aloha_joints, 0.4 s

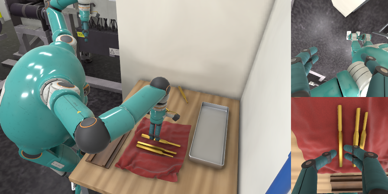R joints 95 102 -61 119 -76 88 -14, 425 -360 921, 0 0 -100, -56 -83 0, 17, tips 0 -16 144, 12 18 145, -12 19 146. L joints 103 128 -28 134 -30 113 -39, 197 327 1101, -10 -1 -99, -1 -100 1, 106, tips 0 62 145, 12 -61 146, -12 -61 146. Torso joints 386. Base. Camera 209 -950 1583, 21 77 -60, 97 -26 1
[1.806, 2.236, -0.489, 2.333, -0.526, 1.964, -0.676, 0.84, 0.000, 0.062, 0.145, 0.012, -0.061, 0.146, -0.012, -0.061, 0.146, 1.655, 1.779, -1.072, 2.069, -1.328, 1.535, -0.247, 0.13, 0.000, -0.016, 0.144, 0.012, 0.018, 0.145, -0.012, 0.019, 0.146, 0.386, 0.000, 0.000, 0.000]

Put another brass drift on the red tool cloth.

[1.806, 2.238, -0.497, 2.338, -0.531, 1.958, -0.680, 0.85, 0.000, 0.063, 0.145, 0.012, -0.061, 0.147, -0.012, -0.061, 0.146, 1.806, 1.557, -1.111, 2.035, -1.338, 1.623, 0.134, 0.20, 0.000, -0.022, 0.145, 0.012, 0.021, 0.146, -0.012, 0.020, 0.146, 0.387, 0.000, 0.000, 0.000]
